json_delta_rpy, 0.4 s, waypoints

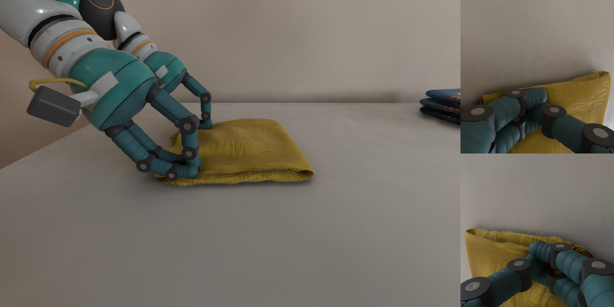R 391 51 822, -5 -64 -76, 0 77 -64, 0, tips 0 -2 144, 12 1 145, -12 -1 145. L 548 49 821, 3 -64 -77, 0 -77 64, 0, tips 0 1 143, 12 0 145, -12 0 144. Base. Head 0 29. Camera 188 0 946, 88 0 -48, 0 -100 0

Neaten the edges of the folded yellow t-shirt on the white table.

{"right": {"position": {"x": 0.0, "y": 0.0, "z": -8.0}, "rotation": {"roll": 0.3, "pitch": -0.1, "yaw": 0.0}, "thumb": {"thumb_x": 0.0, "thumb_y": 12.3, "thumb_z": -6.9}, "index": {"index_x": 0.0, "index_y": -9.2, "index_z": -4.3}, "middle": {"middle_x": 0.0, "middle_y": -9.7, "middle_z": -5.0}}, "left": {"position": {"x": 0.0, "y": 0.0, "z": -10.0}, "rotation": {"roll": 0.0, "pitch": -0.2, "yaw": -0.1}, "thumb": {"thumb_x": 0.0, "thumb_y": -12.6, "thumb_z": -7.0}, "index": {"index_x": 0.0, "index_y": 8.7, "index_z": -4.6}, "middle": {"middle_x": 0.0, "middle_y": 8.4, "middle_z": -4.4}}, "base": {"forward": 0.0, "left": 0.2, "turn_left": 0.0}}
